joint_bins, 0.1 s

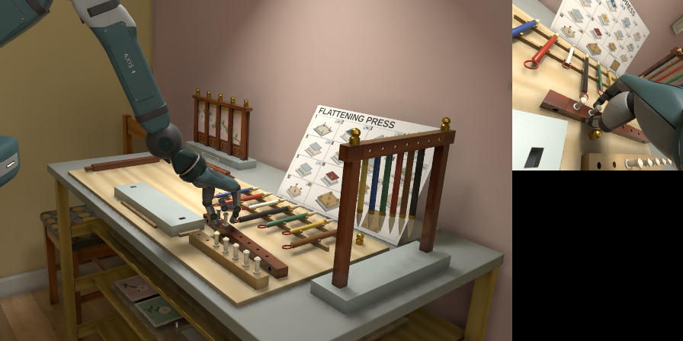R joints -17 42 115 -21 2, 594 183 49, 11 6 -99, 96 27 12, 10, tips 14 29 124, 15 65 125, 7 43 69. Torso joints 623. Base. Camera 654 -841 462, 1 96 -28, 100 1 5

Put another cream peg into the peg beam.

128 126 129 129 128 26 128 128 128 128 128 128 128 128 128 128 128 128 128
